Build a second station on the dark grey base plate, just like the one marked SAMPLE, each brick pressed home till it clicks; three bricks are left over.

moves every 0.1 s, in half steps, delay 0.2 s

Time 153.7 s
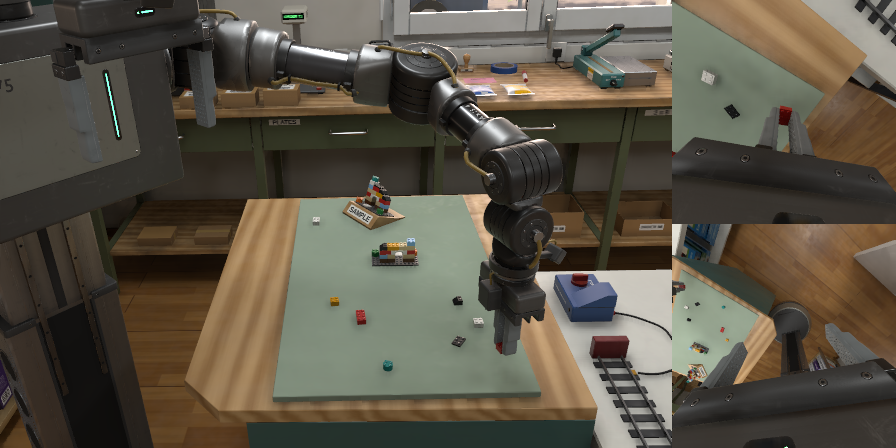C527 R455547389500600500429500429110e385469389 L560654445501600500526500403015e533562494

L446478634500514503500
L447490635500514503500
L447496635500514503500
L447500635502514501500
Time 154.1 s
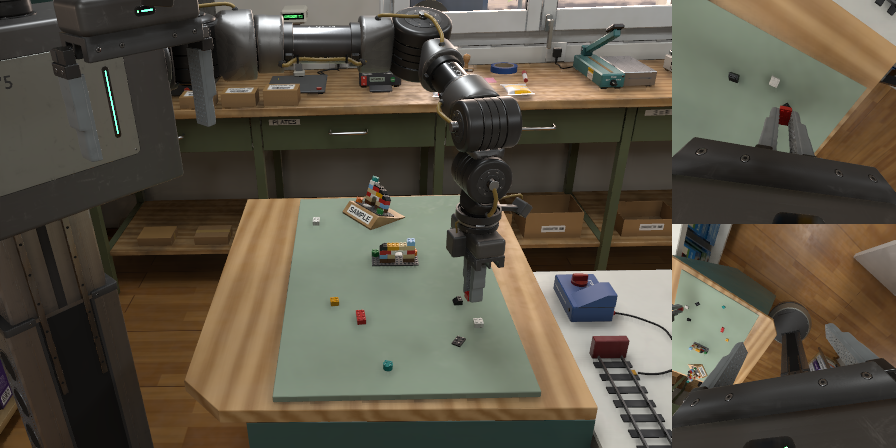C527 R455547389500600500429500429110e386468389 L549646472501600500516500401015e533554529

L446500634502514501500
L447500632500514500500
L449500629500514500500
L451500623500512500500
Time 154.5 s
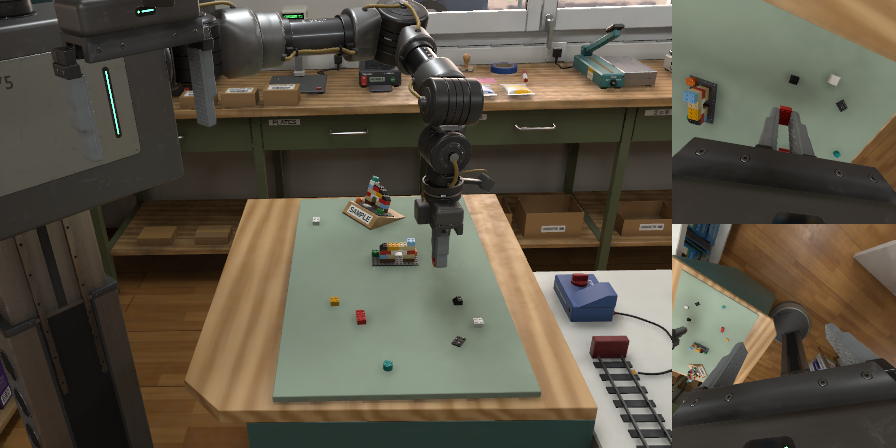C527 R455547389500600500429500429110e386468389 L540646498500600500507500400015e523554555

L458500608502512501500
L466502587502510501500e435502571
L475514561e454506548
L485526537500504500500
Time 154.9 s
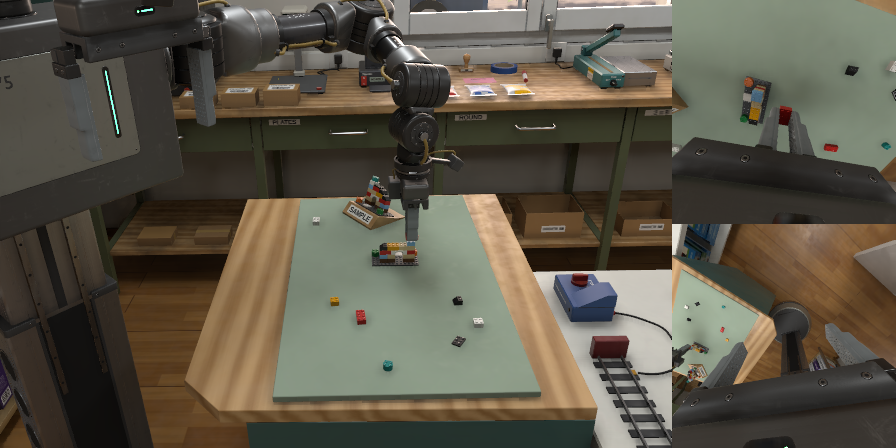C527 R455547389500600500429500429110e385469389 L531646521500600500498500400015e510553574

L493534517
L498536506
L500528500
L501516498
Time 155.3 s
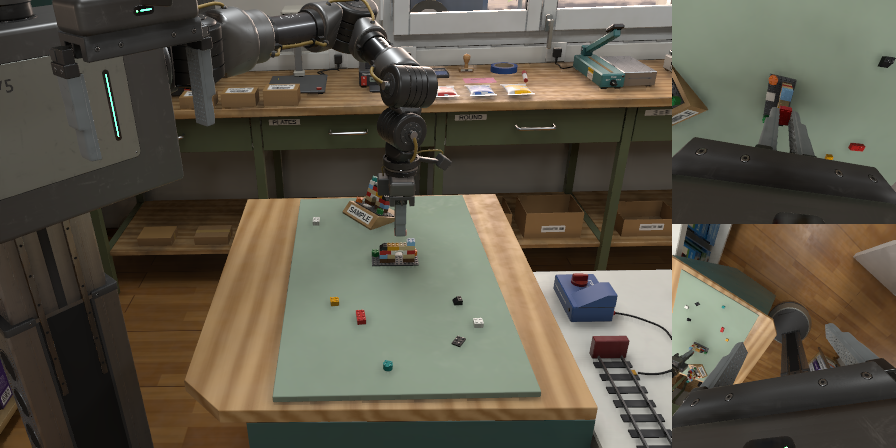C527 R455547389500600500429500429110e385469389 L528650528500600500495500400015e507554578

hold
L500500500
hold
hold
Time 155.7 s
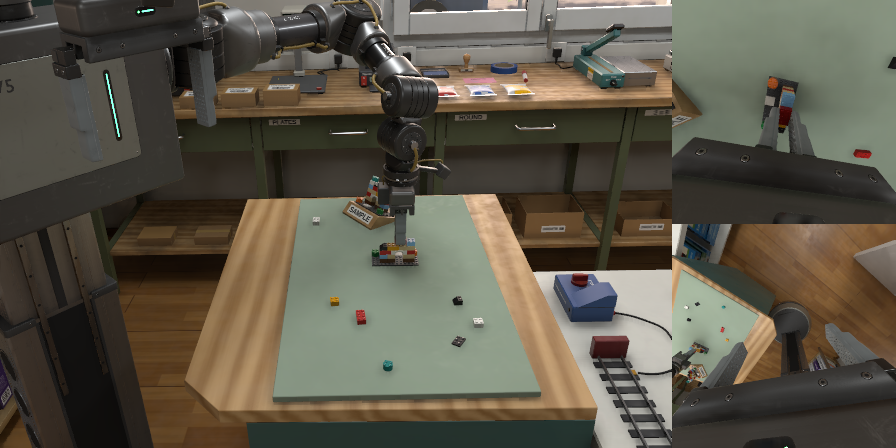C527 R455547389500600500429500429110e385469389 L528654528500600500495500400015e508555576

hold
L502506497
L504512498
L503510502
L501502508500498500500
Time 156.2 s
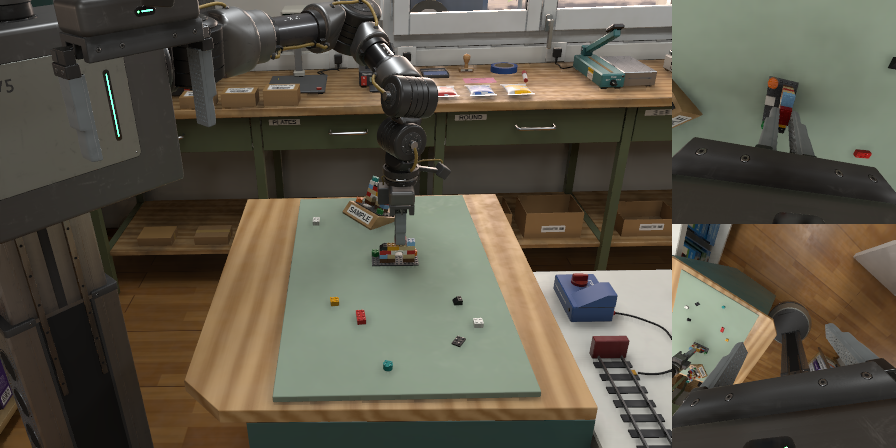C527 R455547389500600500429500429110e385469389 L528654528500600500495500400015e508555576

L500502503
L500502497
L498502499
L498502503
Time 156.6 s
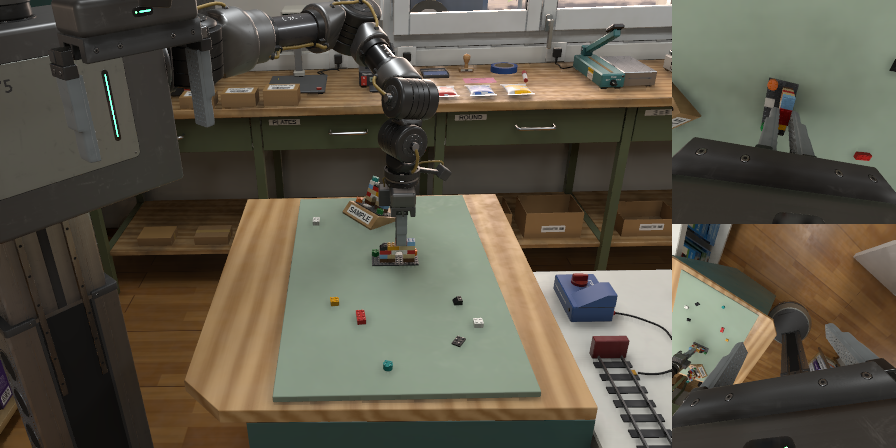C527 R455547389500600500429500429110e385469389 L529655528500600500496500400015e508555576

L497502500
L497504498
L497508498
L498514499
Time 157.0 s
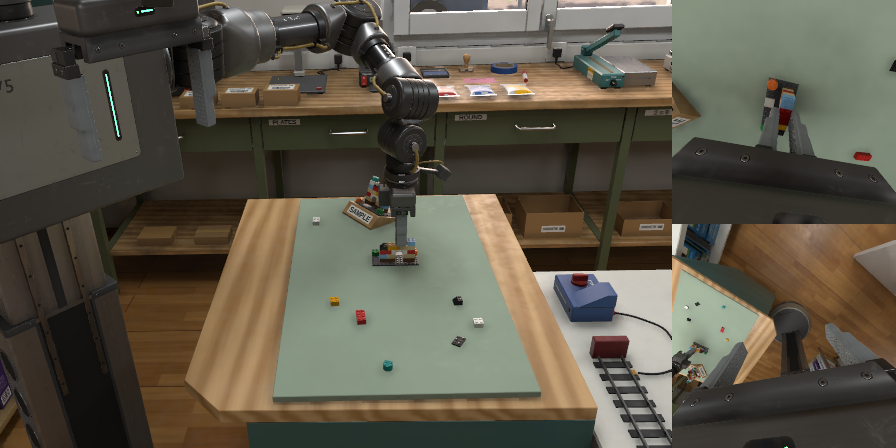C527 R455547389500600500429500429110e385469389 L529655528500600500496500400015e508555576

L498520499
L497526500
L497526500499500504500
L497524500500500507500
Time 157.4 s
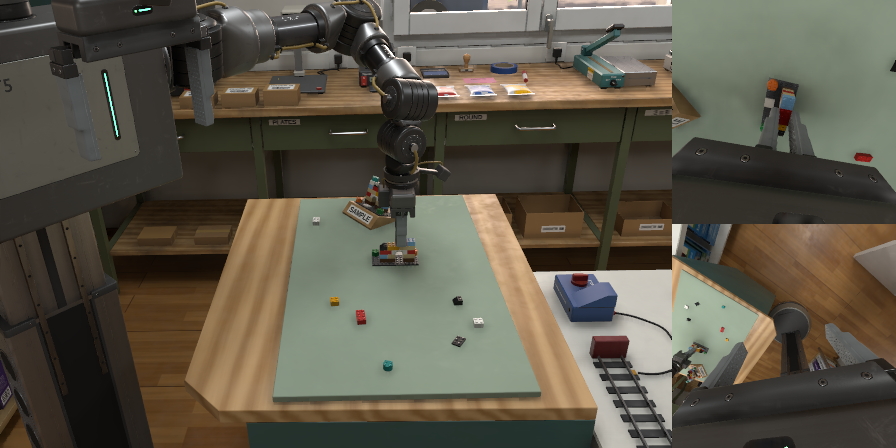C527 R454547389500600500429500429110e385469389 L529656528501600500496500400015e508555576

hold
hold
hold
L500512500499500502500
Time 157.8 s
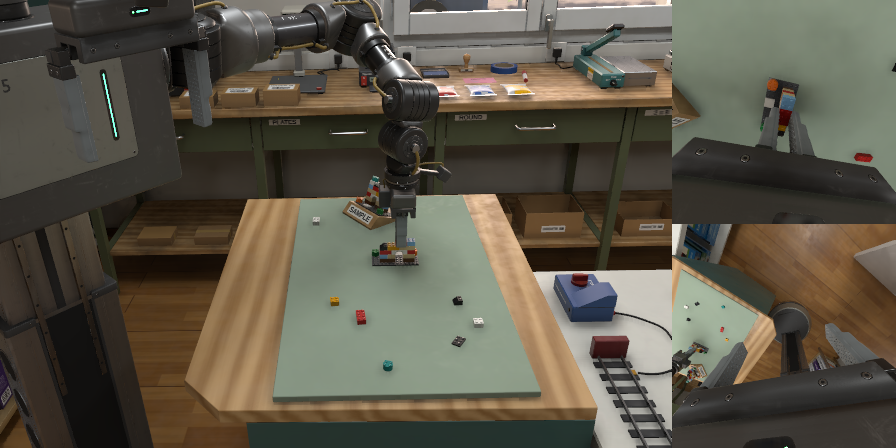C527 R454547389500600500429500429110e385469389 L529656528500600500496500400015e509555575

L499502502500500500515
L500500500500500500507
hold
hold
hold
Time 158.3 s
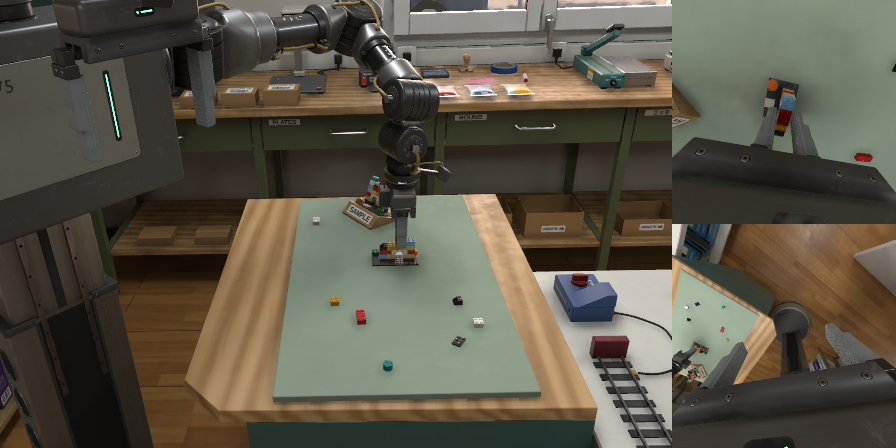C527 R455547389500600500429500429110e385469389 L529656528500600500496500400029e508555576

hold
L500494500
L501472498
L503450492500500500506
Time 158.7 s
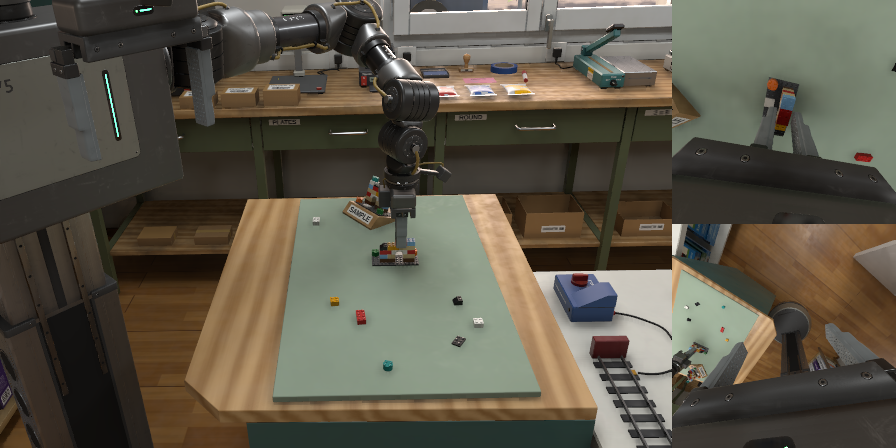C527 R455547389500600500429500429110e385469389 L529656528500600500496500400022e508555576

L512446474
L523458455500498500500
L541478428500496500500
L554496406500494500500
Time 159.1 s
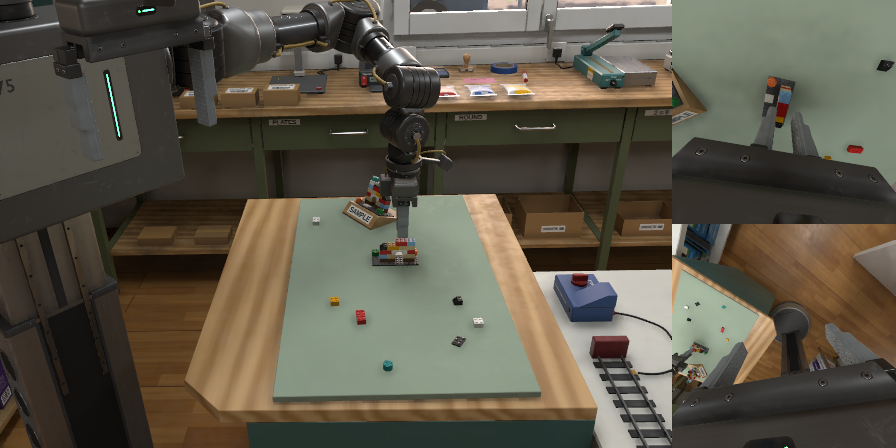C527 R455547389500600500429500429110e385469389 L530647525500600500497500400028e509554575

L566514387e580502392
L568528381500496500500e577504378
L560546395500494500500e563510385
L547560413
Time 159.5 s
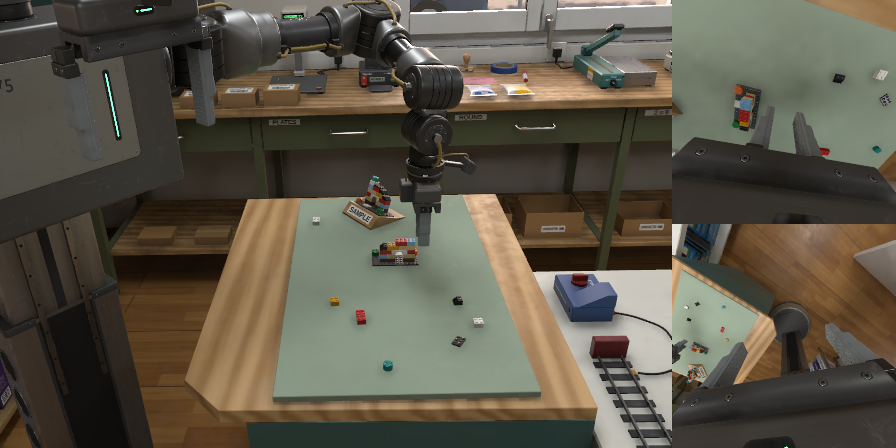C527 R455547389500600500429500429110e385469389 L539647510500600500499500400028e519555562

L534560441
L519550464
L509534484500498497500
L504518495
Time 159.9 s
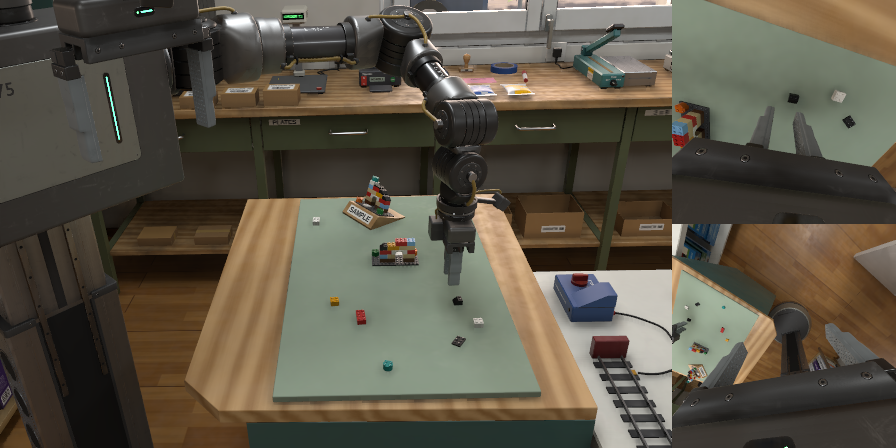C527 R455547389500600500429500429110e385470390 L549657492499600500502500400028e529558541

hold
L499502502
hold
hold
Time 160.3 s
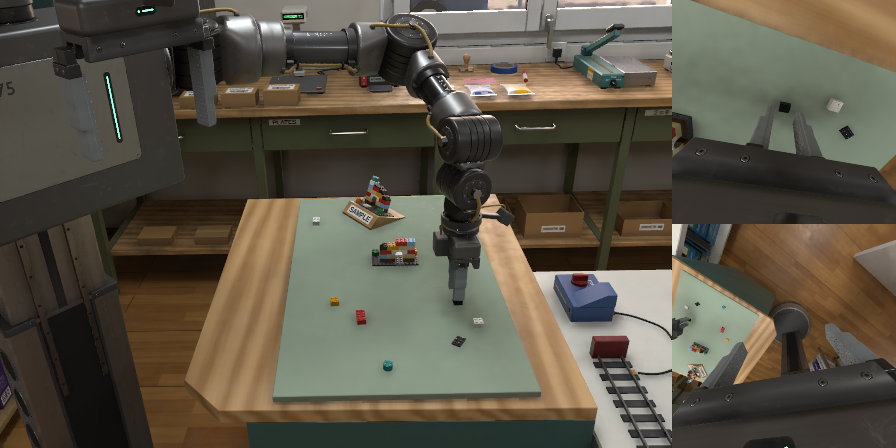C527 R455547389500600500429500429110e385470390 L550661489500600500503500400028e530560537

hold
L500508500
L497516500500498500500
L497520500
L500518500500498500500
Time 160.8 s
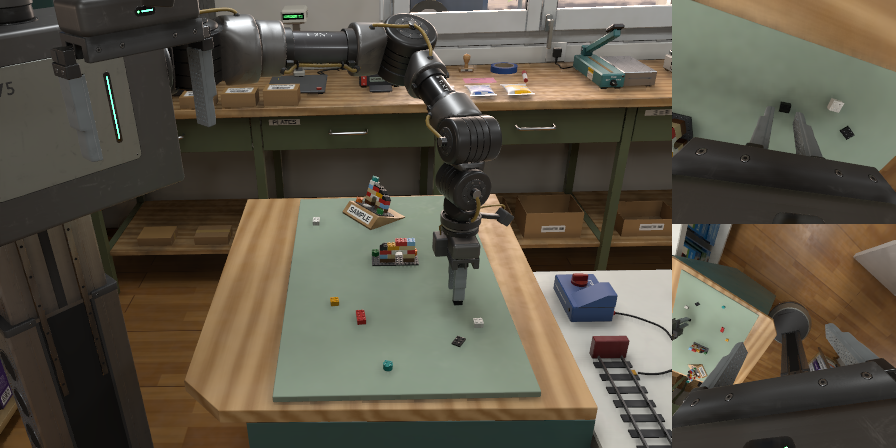C527 R455547389500600500429500429110e385470390 L550662490500600500503500400028e530560538

L501512498
L500508500500498500479
hold
L500500500500500500500
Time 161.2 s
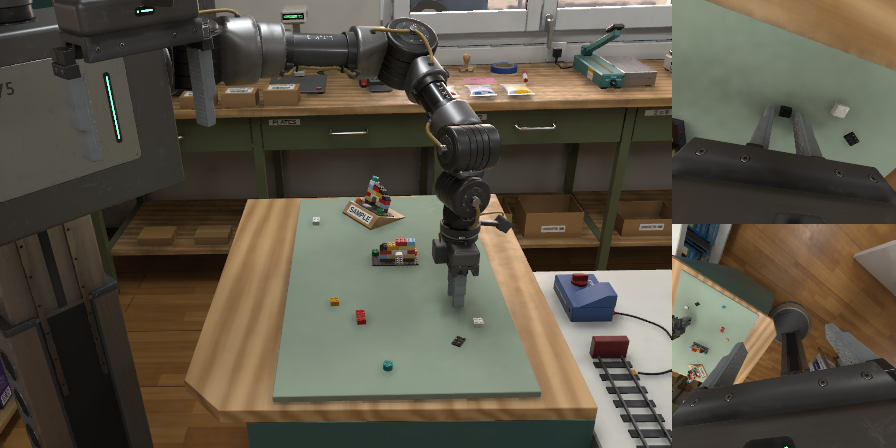C527 R455547389500600500429500429110e385470390 L550665490500600500504500400028e530562537

hold
L498496499
L496476502
L494450508
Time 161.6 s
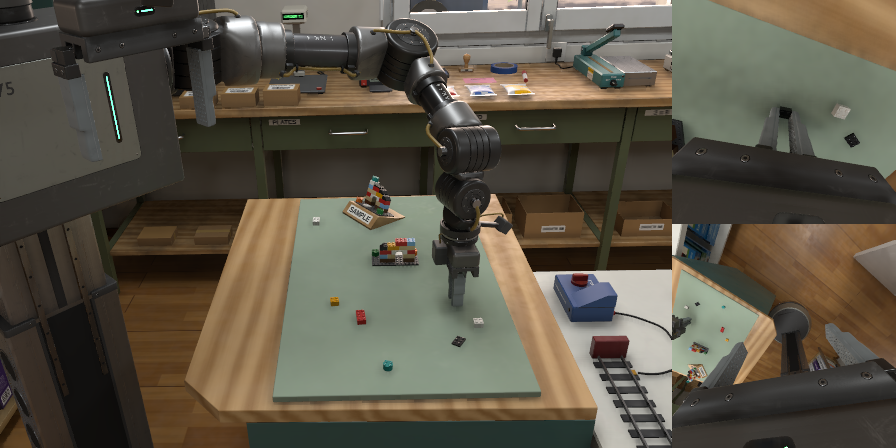C527 R455547389500600500429500429110e385470390 L550666490500600500505500400015e530562536

L482428524500502500500
L467420545
L445434574502504501500
L430454595500506503500
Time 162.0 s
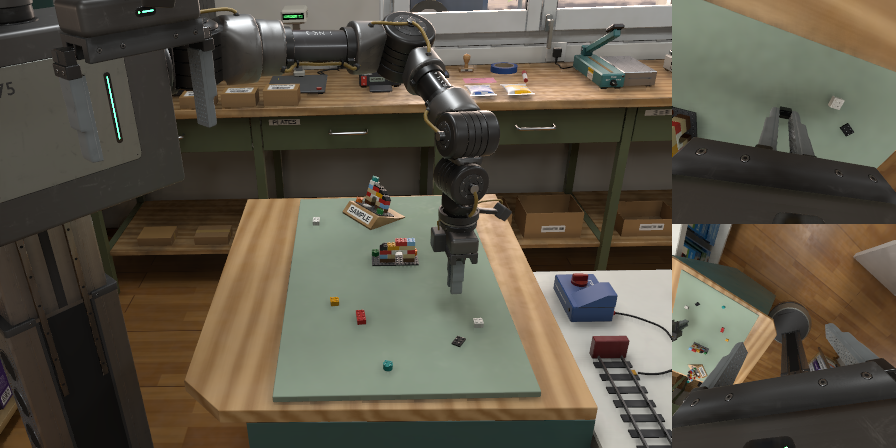C527 R455547389500600500429500429110e385470390 L548656492501600500504500400015e528557545

L420478612500508503500
L417492615499508502500
L423500605500506500500
L434502586500506500500
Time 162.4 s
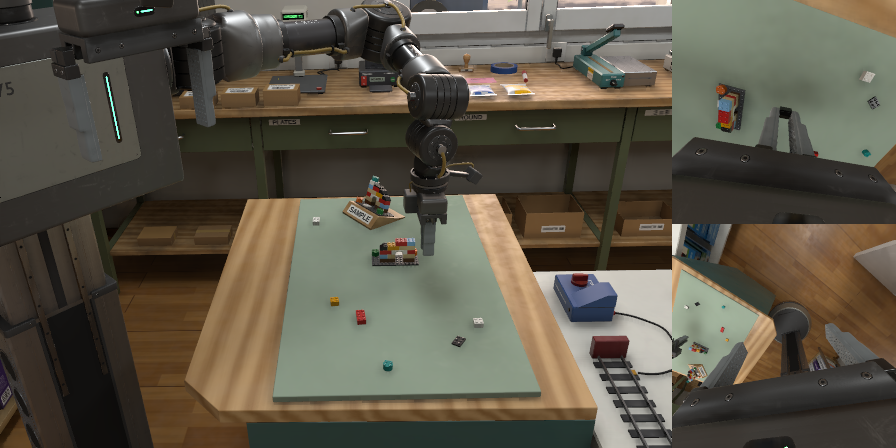C527 R455547389500600500429500429110e385470390 L535647511500600500500500400015e516555567

L453510560502504501500
L470520540
L487528518
L496530505
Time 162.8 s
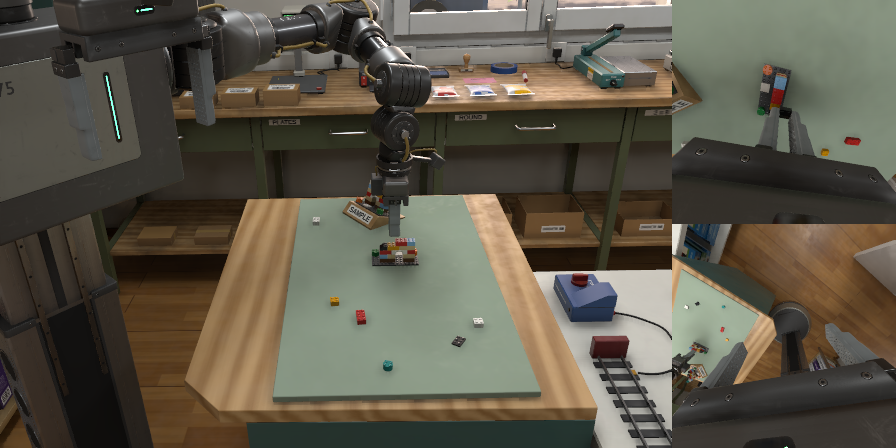C527 R455547389500600500429500429110e385470390 L524648526500600500496500400015e506555578

L500522500
L500512500
L500504500
hold
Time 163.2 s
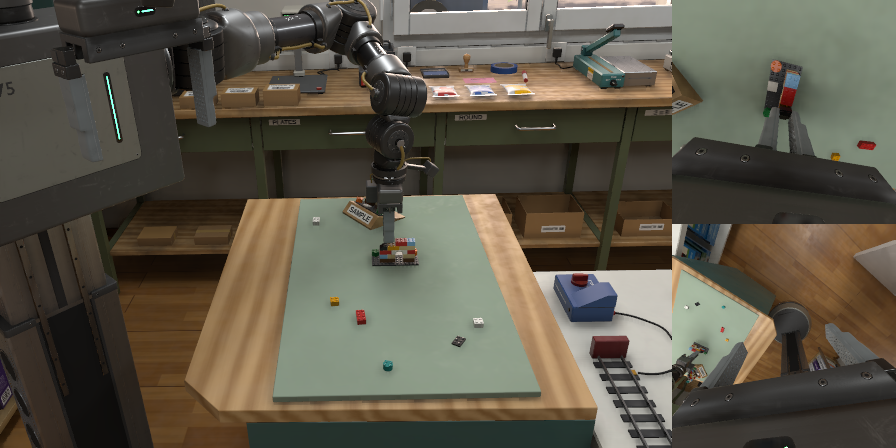C527 R455547389500600500429500429110e385470390 L523654528500600500496500400015e506555578

hold
hold
hold
L504508498
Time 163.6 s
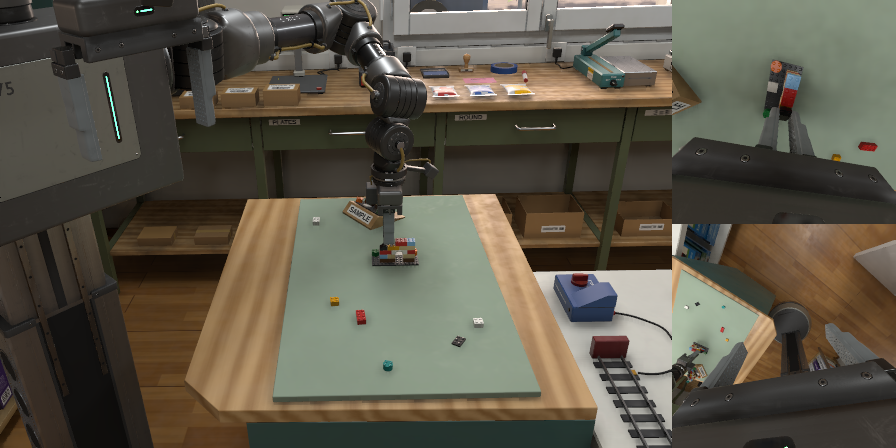C527 R455547389500600500429500429110e385470390 L523654528500600500496500400015e506555578

L505512496
L504510501
L501502506
L502502501
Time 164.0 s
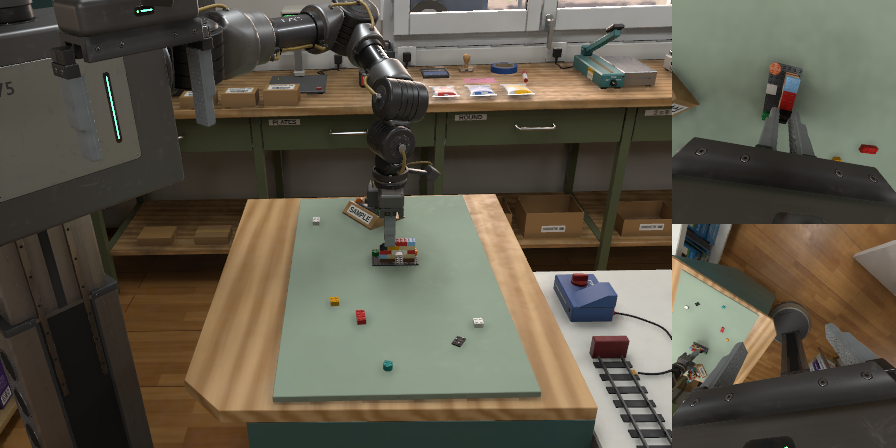C527 R455547389500600500429500429110e385470390 L523655528500600500496500400015e506555578

L501502496
L500502500
L499502504
L499502502
